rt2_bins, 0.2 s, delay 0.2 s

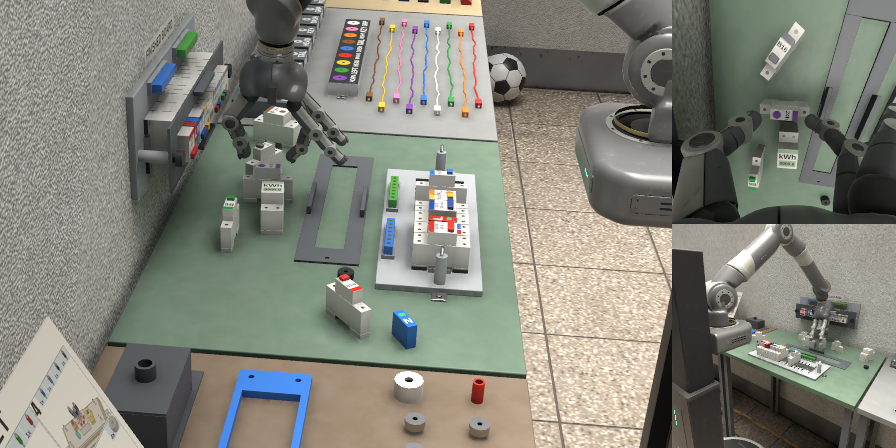R 664 -175 100, 7 -12 -99, -99 -11 -5, 59, tips 0 -43 176, 30 125 157, 0 39 178, -30 122 160. Camera 417 1530 837, 7 -89 -45, -100 -9 4

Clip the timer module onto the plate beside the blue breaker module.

0 128 128 125 128 128 128 156 128 128 128 128 128 128 128 128 128 128 128 128
